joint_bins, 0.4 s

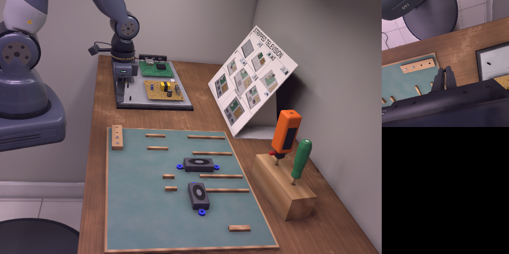R joints 8 21 122 -1 37 11, 338 -41 98, 0 -1 -100, 32 95 -1, 7. Torso joints 523. Base. Camera -112 -1053 635, 51 71 -48, 85 -51 14

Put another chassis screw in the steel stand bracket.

60 150 92 128 142 197 0 128 128 128 128
